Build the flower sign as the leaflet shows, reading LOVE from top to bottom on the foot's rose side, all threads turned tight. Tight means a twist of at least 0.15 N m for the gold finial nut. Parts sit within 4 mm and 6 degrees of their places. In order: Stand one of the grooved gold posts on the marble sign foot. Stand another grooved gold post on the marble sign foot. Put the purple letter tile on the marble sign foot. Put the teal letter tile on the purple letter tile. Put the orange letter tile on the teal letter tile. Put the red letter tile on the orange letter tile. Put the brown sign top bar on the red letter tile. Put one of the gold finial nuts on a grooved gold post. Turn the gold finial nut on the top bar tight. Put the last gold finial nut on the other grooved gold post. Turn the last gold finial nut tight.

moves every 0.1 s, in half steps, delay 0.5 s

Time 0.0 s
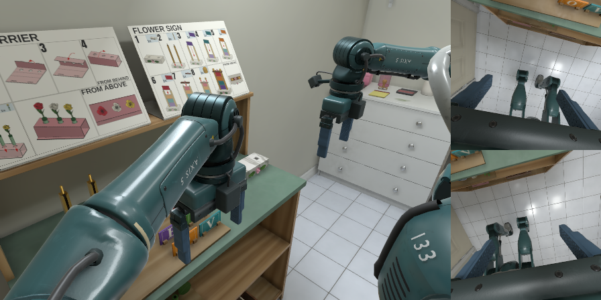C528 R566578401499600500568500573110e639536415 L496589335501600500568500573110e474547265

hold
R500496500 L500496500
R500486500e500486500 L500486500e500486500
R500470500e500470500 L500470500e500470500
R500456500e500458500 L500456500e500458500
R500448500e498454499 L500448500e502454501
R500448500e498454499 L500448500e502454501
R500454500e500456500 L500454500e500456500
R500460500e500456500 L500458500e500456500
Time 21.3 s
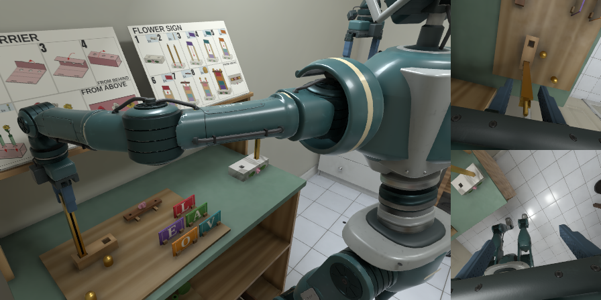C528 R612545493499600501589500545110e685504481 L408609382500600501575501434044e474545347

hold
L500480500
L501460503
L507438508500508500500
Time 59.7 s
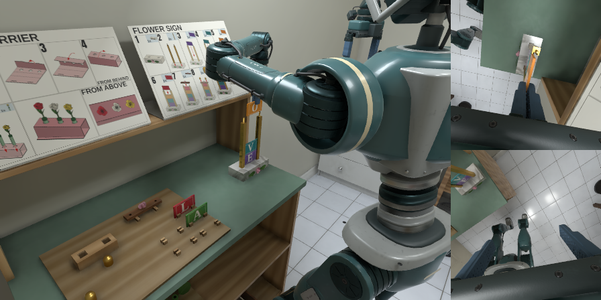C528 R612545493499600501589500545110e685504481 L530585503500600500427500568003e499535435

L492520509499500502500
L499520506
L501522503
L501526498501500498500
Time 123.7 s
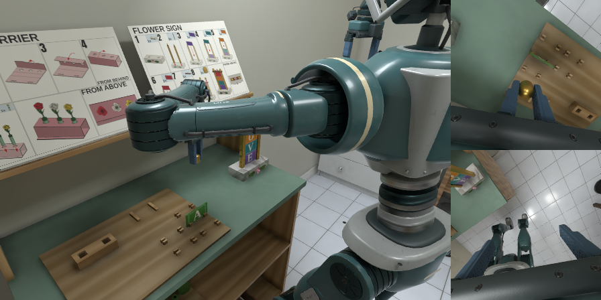C528 R612545493499600501589500545110e685504481 L481608438500600500462500407023e470548362

L560458589501452498500e526480600
L560458589501452498500e533480599
L559458586500452500500e541482594
L559458586502452501500e547480591
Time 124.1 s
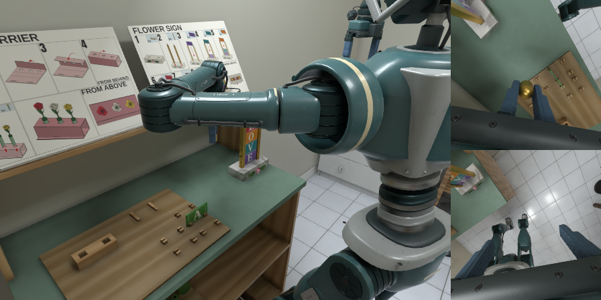C528 R612545493499600501589500545110e685504481 L493599457500600500496500400023e470548383

L557460585502454501500e553476585
L555472582500456500500
L547488568500462500500
L527510541502478501500
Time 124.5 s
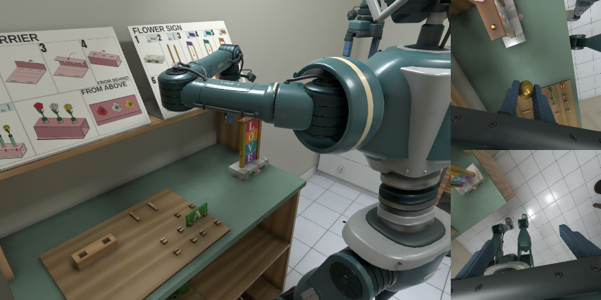C528 R612545493499600501589500545110e685503481 L506591475501600499530499405023e475545405

L508526514503492499500
L499524502
L498510499
hold
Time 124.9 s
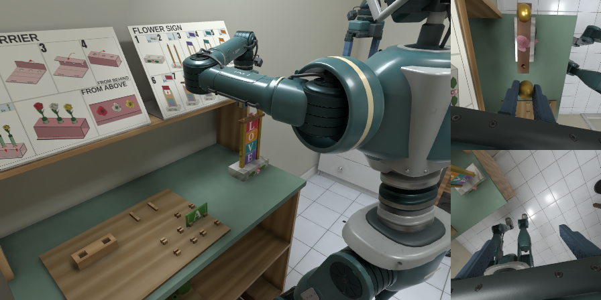C528 R612545493499600501589500545110e685503481 L518584492501600499559499420023e486540423

hold
L498512496
L494526494
L493536492
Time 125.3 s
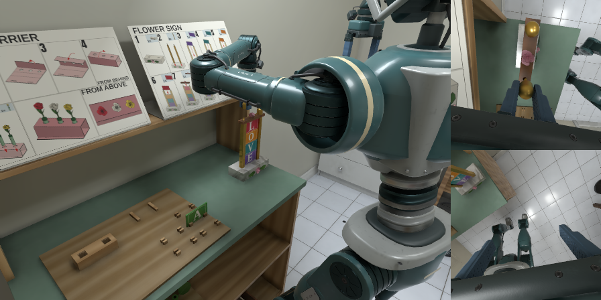C528 R612545493499600501589500545110e685503481 L520587496501600500565499424023e490541428

L494536494
L498532496
L500526500
L500520500
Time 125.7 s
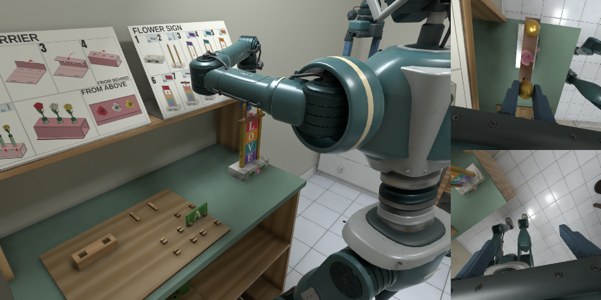C528 R612545493499600501589500545110e686503481 L520589495501600500565499424023e490542427

L500516500
L500510500
hold
hold
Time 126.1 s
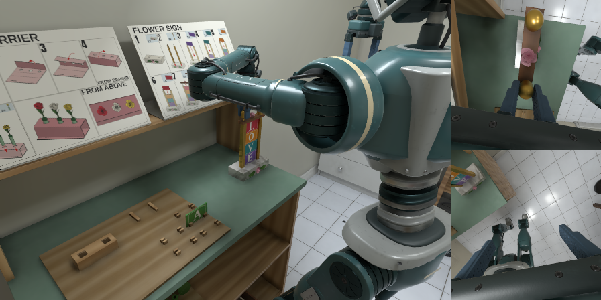C528 R612545493499600501589500545110e686503481 L519595494501600500565499424023e489545426

hold
L500506500499548502500
L500506500499594502500
L500506500500616500500
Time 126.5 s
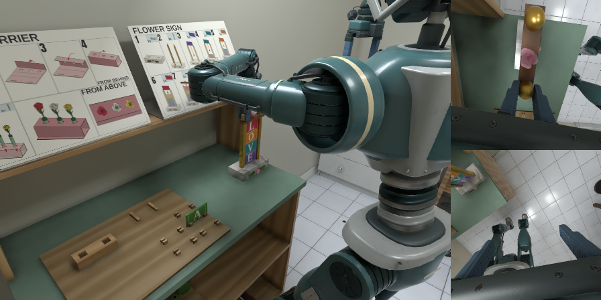C528 R612545493499600501589500545110e686503481 L519598494501600500565499424023e489547426

L498506499500620500500
L498506499500622500500
L500506500500622500500
L500506500500620500500
L500506500500620500500
